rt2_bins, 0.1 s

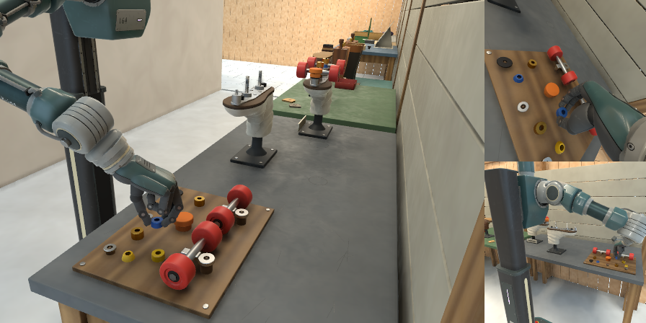R 461 -416 813, 1 0 -100, 83 56 1, 16, tips 15 30 125, 24 61 126, 6 62 125, -10 41 58, -21 40 53. Base. Camera 815 -921 1199, -32 86 -40, 93 36 5

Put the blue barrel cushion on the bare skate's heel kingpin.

0 129 141 141 128 128 125 251 128 127 128 128 129 128 128 129 128 128 128 129 128 128 129 128 128 128
